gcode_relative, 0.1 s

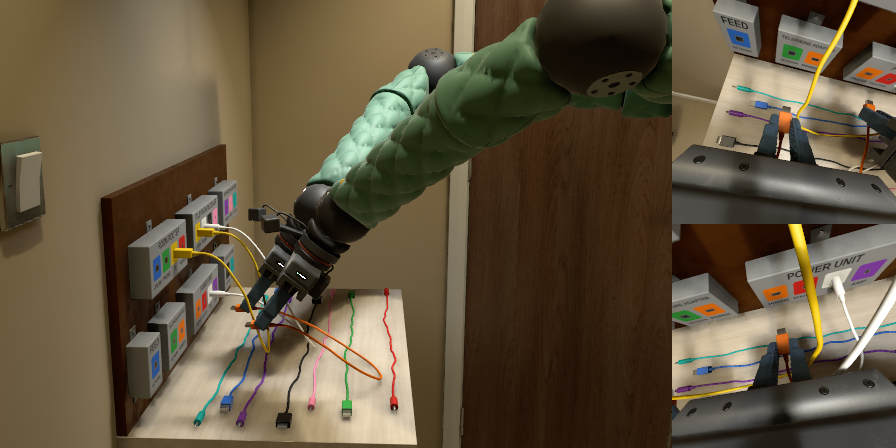R 961 20 904, 60 -1 -80, -2 -100 0, 16. L 913 170 926, 60 -1 -80, -1 -100 0, 16. Base. Camera 759 1258 1300, 4 -98 -20, -100 -4 0

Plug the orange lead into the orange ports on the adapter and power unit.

T1 G91 G1 X8.7 Y0.1 Z-0.5 A0.0 B0.0 C0.0 S0.0
T2 G91 G1 X4.5 Y-0.2 Z-1.2 A0.0 B0.0 C0.0 S0.0
